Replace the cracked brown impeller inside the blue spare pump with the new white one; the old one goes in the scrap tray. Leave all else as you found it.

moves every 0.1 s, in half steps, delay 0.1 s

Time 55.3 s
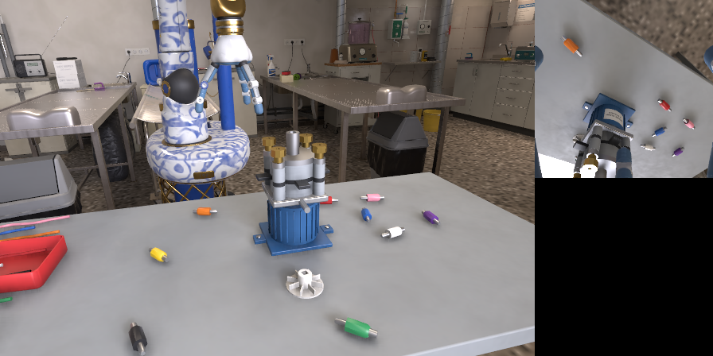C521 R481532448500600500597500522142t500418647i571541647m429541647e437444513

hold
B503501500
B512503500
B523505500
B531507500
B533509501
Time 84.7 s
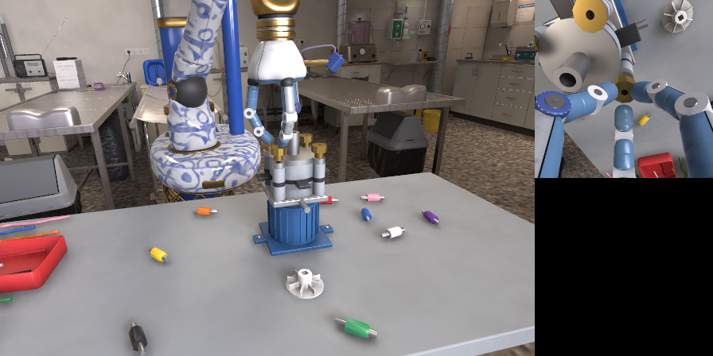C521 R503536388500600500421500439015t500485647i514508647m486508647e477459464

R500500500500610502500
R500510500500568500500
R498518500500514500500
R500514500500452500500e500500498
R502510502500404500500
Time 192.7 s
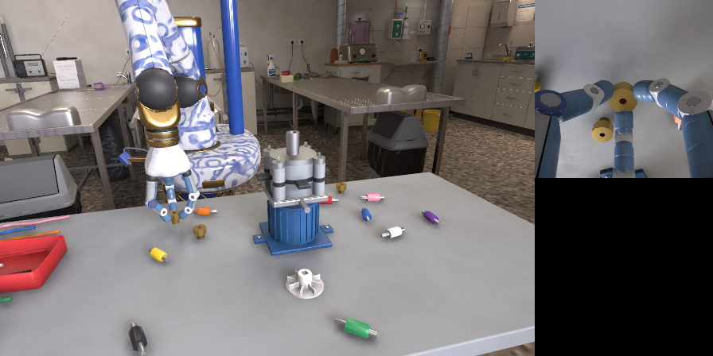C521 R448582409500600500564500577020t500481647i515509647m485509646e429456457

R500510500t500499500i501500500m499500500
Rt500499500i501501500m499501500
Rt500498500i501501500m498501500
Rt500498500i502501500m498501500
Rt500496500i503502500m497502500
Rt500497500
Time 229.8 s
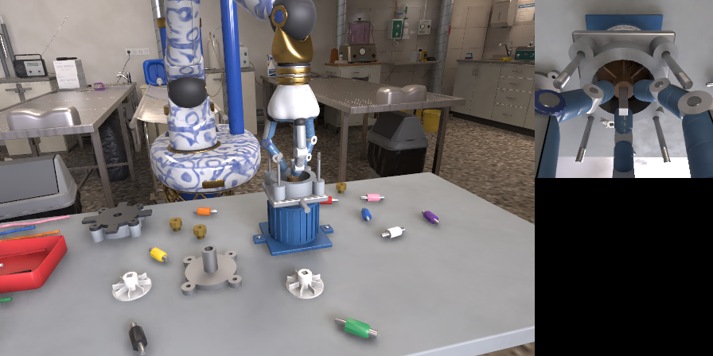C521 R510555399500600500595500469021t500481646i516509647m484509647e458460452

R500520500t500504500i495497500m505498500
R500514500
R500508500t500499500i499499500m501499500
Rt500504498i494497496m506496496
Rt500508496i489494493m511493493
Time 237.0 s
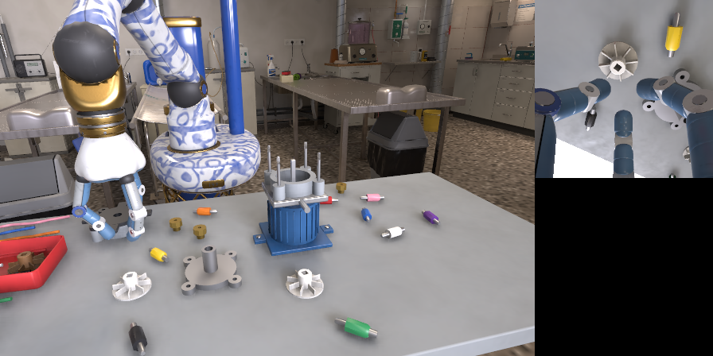C521 R449564363500600501591500540028t500478646i519511646m481511646e434474436

R616504482498464498500
R617506486498466500500
R621510489498468500500
R619516496500470500500
R618520500500470500500
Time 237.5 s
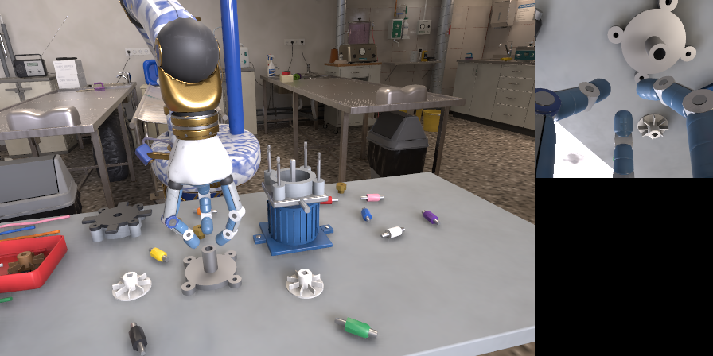C521 R482565358500600500573500568028t500478646i519511646m481511646e450483429

R613522505498474498500
R606524510498478498500
R584522509498484500500
R560516506498488500500
R534508505
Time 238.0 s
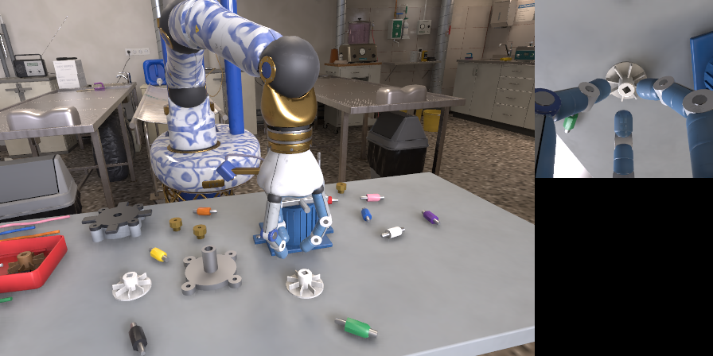C521 R509572360500600500558500582028t500478646i519511646m481511646e465494426

hold
hold
hold
R500500498
R500504500
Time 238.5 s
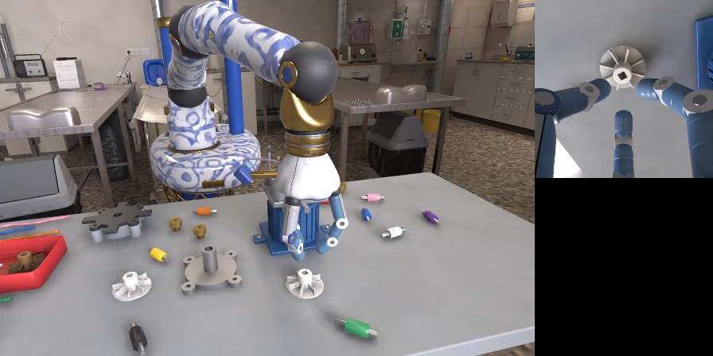C521 R512572361500600500556500583028t500478646i519511646m481511646e466494426

R498526500500498500500
R498544500
R498550500
R500544500t500503500i497499500m502499500e494522491
R500526500t500504500i496498500m504498500
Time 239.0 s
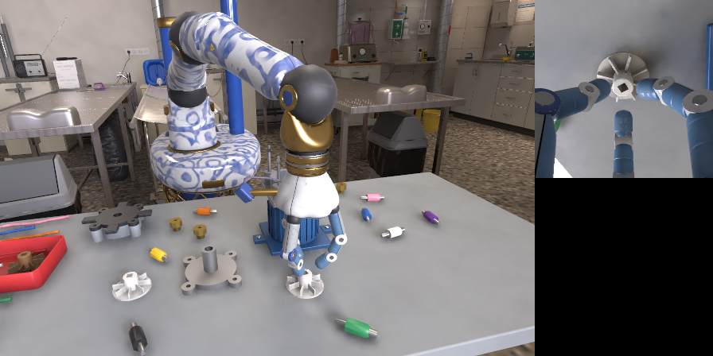C521 R511581360500600500556500583028t500478646i519511646m481511646e466499424

R500514500t500504500
Rt500504500i496497500m504498500
Rt500504500i496497500m504498500
Rt500499500i500499500m504498500
Rt500502499i496498498m504498498
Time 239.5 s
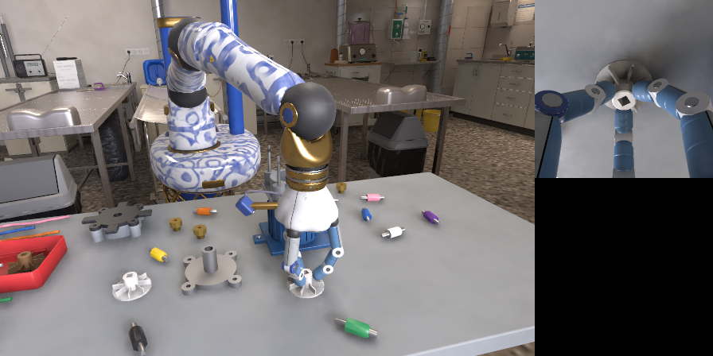C521 R512584360500600500556500583019t500482647i515509647m485508647e465499424

Rt500507497i491495495m508495495
Rt500509496i489495494m508495495
R500492500i490495495
R500464500t500507497
R500432500500502500500
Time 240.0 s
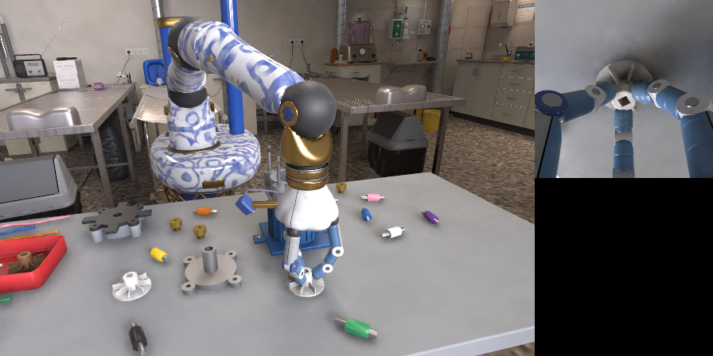C521 R512581360500600500556500583017t500484646i514509646m486508646e465498424

R498406502500504500500i491494495
R500390500500508500500m509495495
R500378500502510500500t500508496i489493494m511495494
R501376506502512500500t500509496i488492494m512494494
R499382526502514500500t500510496i487492493
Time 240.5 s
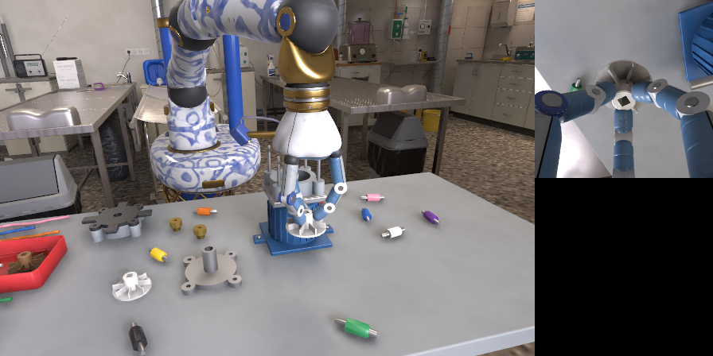C521 R511551361500600500562500579016t500484646i514508646m486508646e467489429

R497394553500514500500m512493494
R498430587500514500500
R497464614502514500500t500510495
R494484624502512500500
R494496615502510500500
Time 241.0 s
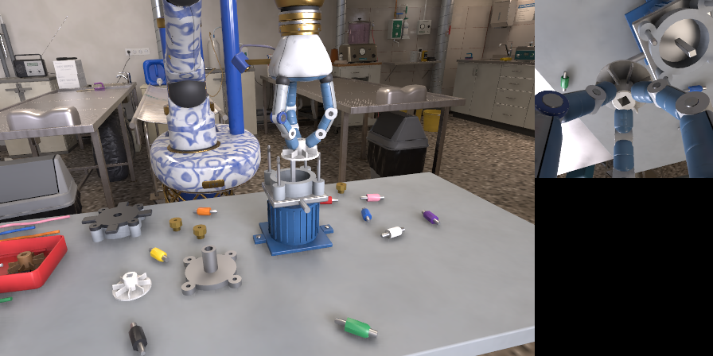C521 R511534385501600499571500570016t500484646i514508646m486508646e457464447

R495510591504508501500
R496522556504506501500
R498532528
R500532510
R500522502t500508496i489493494m510494495
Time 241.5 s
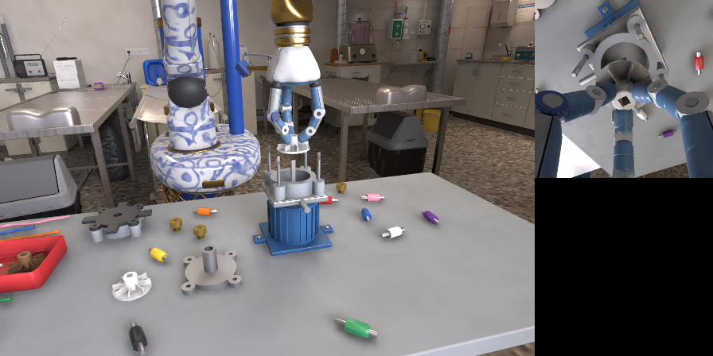C521 R510539399500600500575500567016t500484646i514508646m486508646e455457455

R500508500t500506497i491494495m508496496
hold
hold
R500500500
R500504500500500502500
R500508500
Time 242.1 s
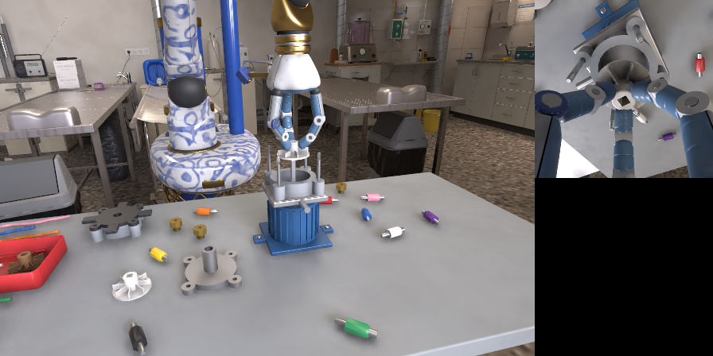C521 R510542399500600500574500567017t500483646i514508646m486508646e455458454

R500510500500500502500
R498512500
R500512500
R500510500
R500510500
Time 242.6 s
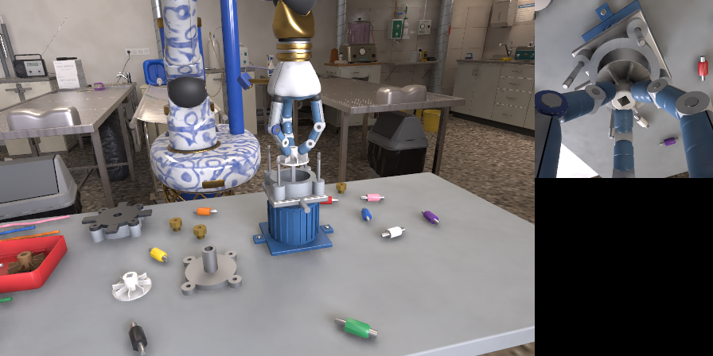C521 R510544399499600500574501567017t500483646i514508646m486508646e456458454

R498510500
R500510500
R500510500
R500510500
R500510500
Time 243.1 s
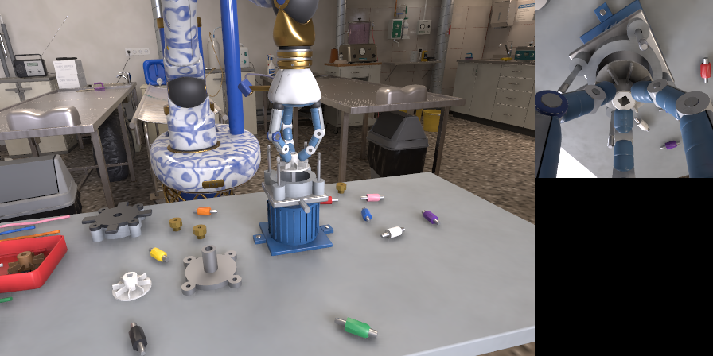C521 R510548399499600500574501567017t500483646i514508646m486508646e456459453

R500510502
R500510502
R500510500
R500512500
R500512500
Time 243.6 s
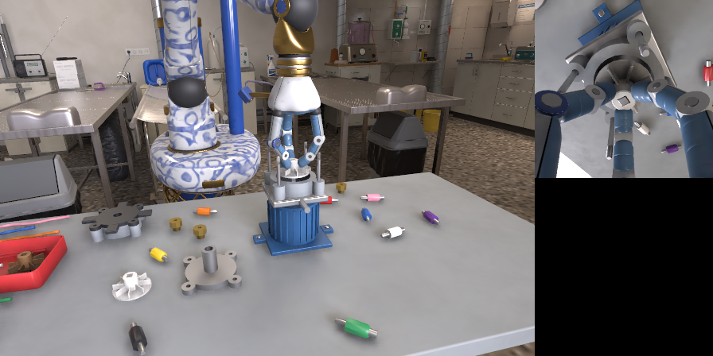C521 R510551399499600500575501567017t500483646i514508646m486508646e456460452

R500510500m507495496
R500510500
R500510500
R500510500
R500510500
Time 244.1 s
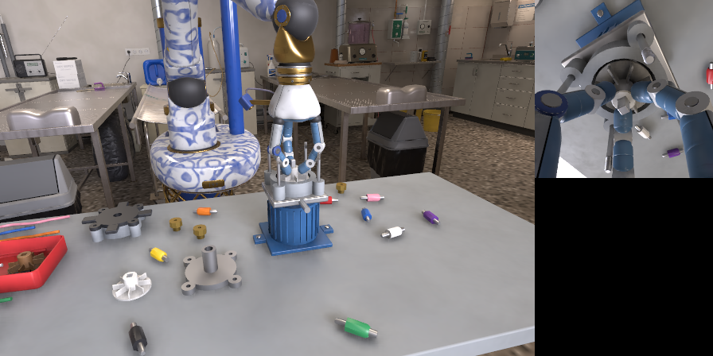C521 R510554399499600500575501567017t500483646i514508646m486507646e456461451

R500510500
R500510500
R498510500
R498510500
R500512500
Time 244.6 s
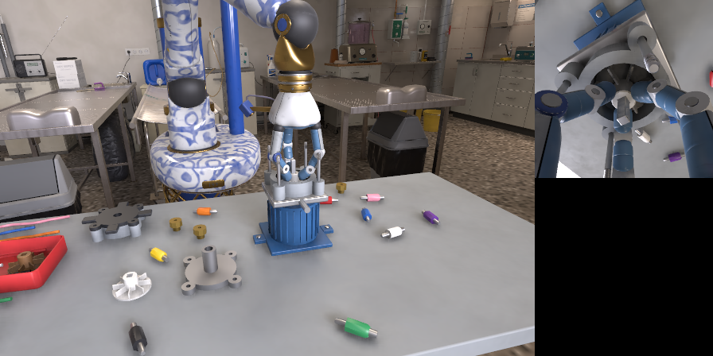C521 R510557399499600500574501567017t500483646i514508646m486507646e457461450

hold
R500502500
R500502500t500508496m508496496
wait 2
Rt500504499i496497498m504498498
Rt500499500i500500501m499500500
Ri501500500
Rt500498500i501501500m498501500
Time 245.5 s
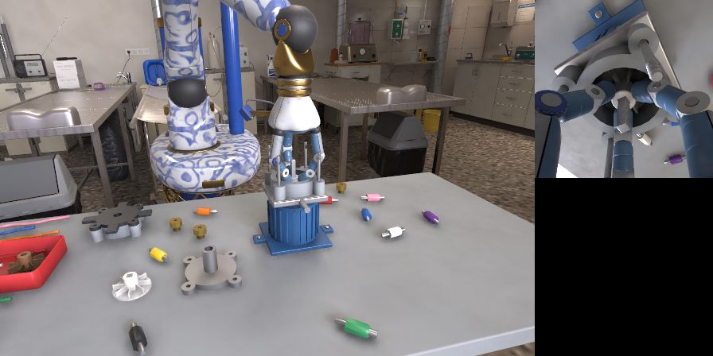C521 R510558399499600500575501567020t500481646i515508647m485508646e457462449

Ri501501499
Rt500499500
R500498500i502501500
R500492500m498501500
R500474500m498501501
R500450500
R498432500
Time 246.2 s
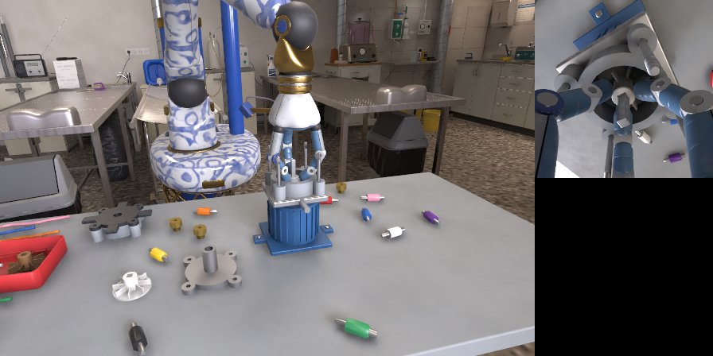C521 R510554399499600500575501567023t500480646i517509646m483509646e456460451

R498422500
R487430501500504500500t500494500i506504500m495504500
R472454504500510500500t500488500i511506500m490507500
R460476504502512500500t500483500i515509500m486509500
R454492505502512500500t500482500i516509500m484510500
